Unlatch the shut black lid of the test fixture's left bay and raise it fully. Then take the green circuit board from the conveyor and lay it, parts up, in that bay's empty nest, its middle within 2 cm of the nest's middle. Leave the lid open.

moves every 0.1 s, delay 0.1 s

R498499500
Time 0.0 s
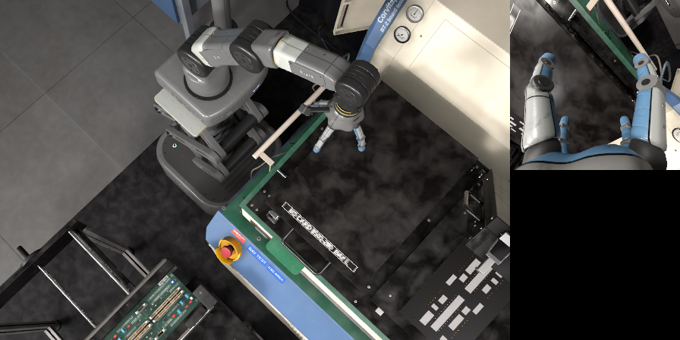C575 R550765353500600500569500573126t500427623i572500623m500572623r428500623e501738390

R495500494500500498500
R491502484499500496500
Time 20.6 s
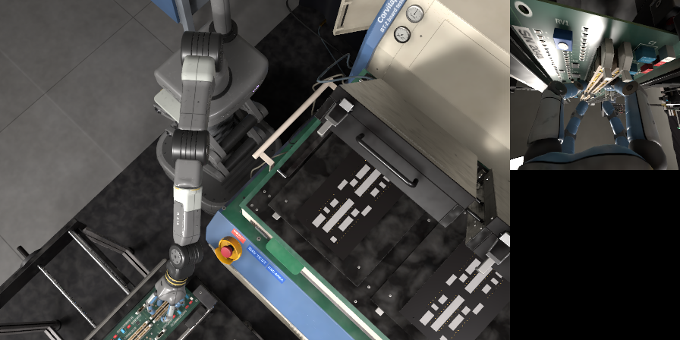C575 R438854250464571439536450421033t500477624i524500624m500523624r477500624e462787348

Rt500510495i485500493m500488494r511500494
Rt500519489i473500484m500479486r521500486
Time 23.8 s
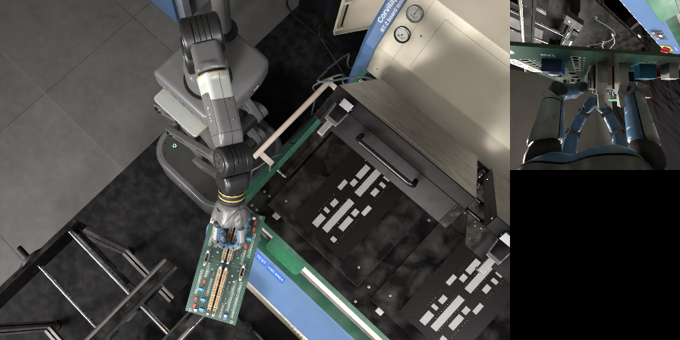C575 R493781289498574432564449443014t500479622i521500623m500506615r495500615e474727392

R543499530502489496500
R543499530502489497500
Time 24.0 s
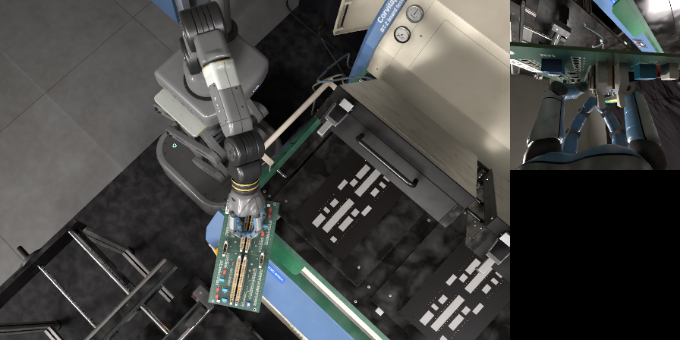C575 R503781296506575434567448447014t500479622i521500623m500506615r495500615e474726397

R543499529502489497500
R544499529502489496500
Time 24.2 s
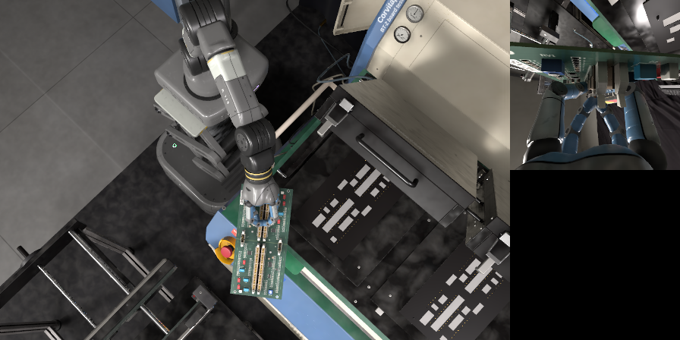C575 R510781301511575435569447451014t500479622i521500623m500506615r495500615e474725398

R543499529502489496500
R542499530502489497500
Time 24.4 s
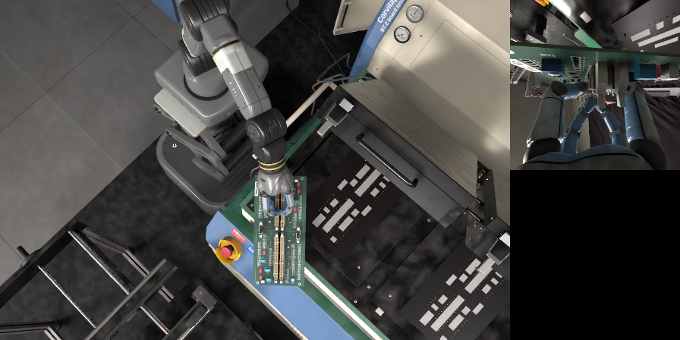C575 R520781307518576437572446456014t500479622i521500623m500506615r495500615e475725401

R541500529501490497500
R537503529501493498500
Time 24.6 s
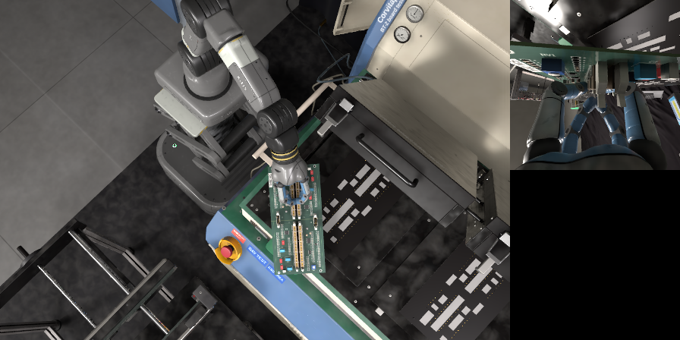C575 R531782316526576440574445462014t500479622i521500623m500506615r495500615e476724404

R533505529501495498500t500522487i469499479
R529506528
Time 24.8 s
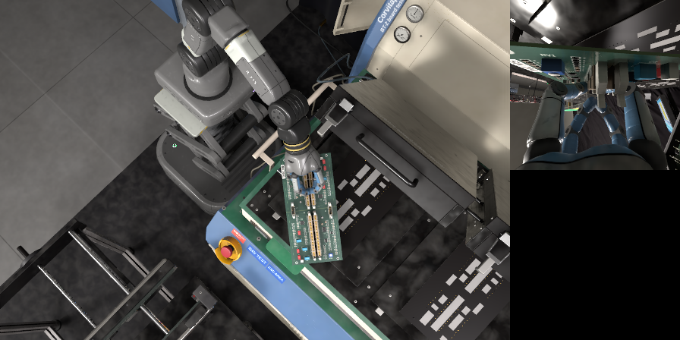C575 R539783322528576442575445464014t500479622i521500623m500506615r495500615e477724405

R526508526
R521512522
